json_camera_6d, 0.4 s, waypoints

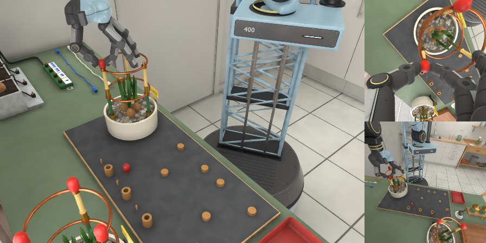R -229 -175 864, 8 78 61, 100 -8 -3, 12, tips 0 -18 174, 30 95 176, 0 16 176, -30 94 177. Camera 684, -1 -78 -62
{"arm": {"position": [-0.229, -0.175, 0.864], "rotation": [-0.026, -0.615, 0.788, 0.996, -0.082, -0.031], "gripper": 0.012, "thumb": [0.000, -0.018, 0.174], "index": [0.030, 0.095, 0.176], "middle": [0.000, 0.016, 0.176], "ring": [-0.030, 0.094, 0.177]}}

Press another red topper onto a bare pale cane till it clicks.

{"arm": {"position": [-0.229, -0.164, 0.873], "rotation": [-0.026, -0.614, 0.789, 0.997, -0.078, -0.028], "gripper": 0.000, "thumb": [0.000, 0.019, 0.151], "index": [0.030, 0.095, 0.176], "middle": [0.000, -0.039, 0.135], "ring": [-0.030, 0.095, 0.176]}}
